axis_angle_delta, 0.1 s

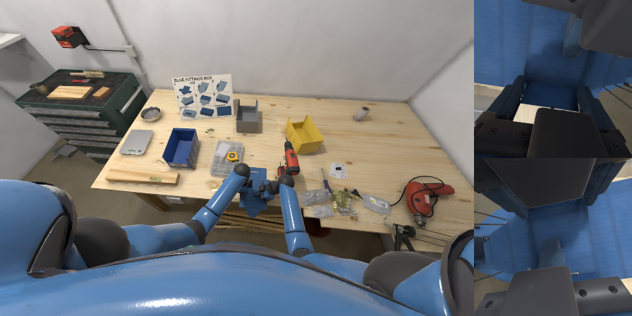R 430 -68 829, 1 53 -85, 100 -1 1, 0. L 444 1 841, 1 -8 -100, -100 0 -1, 85. Base. Camera 97 6 1685, 55 6 -83, 10 -99 0

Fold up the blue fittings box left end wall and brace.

right position: 0.0 0.0 -0.4; rotation: -0.55 0.83 -0.11 0.3; gripper: 0.0
left position: 0.0 -0.1 -1.2; rotation: 0.99 0.10 0.00 4.5; gripper: 7.4
base: 0.0 0.0 0.0
